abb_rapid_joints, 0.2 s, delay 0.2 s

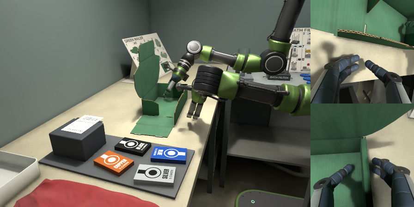R joints -4 4 100 36 -76 79, 604 -131 32, 54 -5 -84, 5 -100 9, 45, tips 0 -32 145, 12 31 147, -12 30 146. L joints 6 -14 117 64 -85 91, 434 98 44, 29 -39 -88, 7 -90 42, 12, tips 0 15 145, 12 -15 147, -12 -14 147. Torso joints 605. Base. Camera 294 880 393, 32 -87 -37, -94 -33 -4
T_ROB_R: MoveAbsJ [-4.2,4.3,100.5,36.2,-76.2,78.5], vmax, fine, tool0;
T_ROB_R: g_MoveTo 45.1;
T_ROB_R: Set_thumb [0.0,-31.7,145.5];
T_ROB_R: Set_index [11.5,30.9,146.8];
T_ROB_R: Set_middle [-11.5,30.2,146.1];
T_ROB_L: MoveAbsJ [5.5,-14.5,116.8,64.5,-85.0,91.0], vmax, fine, tool0;
T_ROB_L: g_MoveTo 12.4;
T_ROB_L: Set_thumb [0.0,15.1,145.1];
T_ROB_L: Set_index [11.5,-14.7,146.7];
T_ROB_L: Set_middle [-11.5,-14.2,146.6];
Set_torso [604.9];
Set_base [0.0,0.0,0.0];

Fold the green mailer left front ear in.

T_ROB_R: MoveAbsJ [-7.8,8.1,96.3,28.9,-80.7,85.4], vmax, fine, tool0;
T_ROB_R: g_MoveTo 45.9;
T_ROB_R: Set_thumb [0.0,-32.1,145.0];
T_ROB_R: Set_index [11.5,31.8,146.5];
T_ROB_R: Set_middle [-11.5,30.9,147.1];
T_ROB_L: MoveAbsJ [9.8,-7.4,110.2,65.7,-89.9,89.2], vmax, fine, tool0;
T_ROB_L: g_MoveTo 12.8;
T_ROB_L: Set_thumb [0.0,14.4,144.5];
T_ROB_L: Set_index [11.5,-14.4,146.3];
T_ROB_L: Set_middle [-11.5,-14.1,146.4];
